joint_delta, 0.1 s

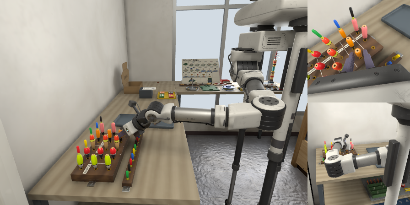R joints -83 78 95 101 88 37 20, 820 174 76, 68 -40 -62, -51 -86 -1, 28. Torso joints 617. Base. Camera 657 866 457, 2 -95 -32, -100 -2 -2

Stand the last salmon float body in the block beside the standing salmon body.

R484512500516498508473500 B500500500
